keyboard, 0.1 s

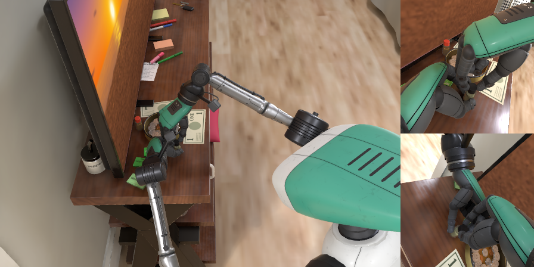R -119 860 765, -1 100 0, -87 -1 -50, 5, tips 16 33 125, 16 61 126, 6 45 70, -10 42 61, -22 41 56. L -120 893 763, 56 66 51, 67 0 -74, 15, tips 14 -32 124, 23 -61 125, 5 -62 125, -10 -43 56, -22 -41 51. Camera 916, -4 74 68, 100 5 0

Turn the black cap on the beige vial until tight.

R> z5 thumb 0 -3 0 index 0 2 0 L> x15
